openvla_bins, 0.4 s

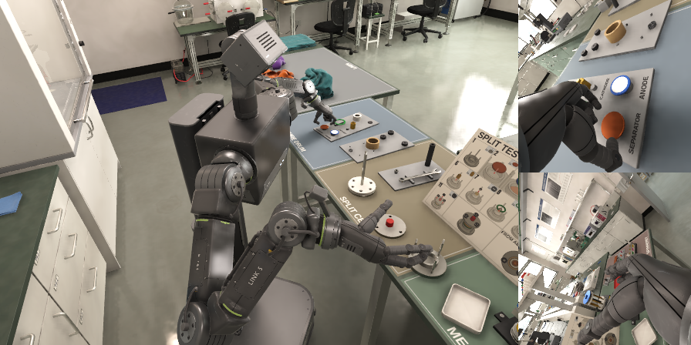R 252 93 579, 91 -34 25, 42 72 -56, 81, tips 13 -10 103, 18 89 104, 3 90 105, -11 90 102, -24 88 86. L 317 -230 1628, 8 80 60, -96 -9 25, 30, tips 13 -10 91, 13 -69 91, 5 -36 62, -8 -34 55, -18 -33 50. Base. Camera 852, -8 -79 -60

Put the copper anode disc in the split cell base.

128 128 128 128 128 128 255 128 128 128 128 128 128 128 128 128 128 128 128 128 128 128 129 135 134 128 128 128 98 128 128 128 128 128 128 128 128 128 128 128 128 128 128 128 128 128 128
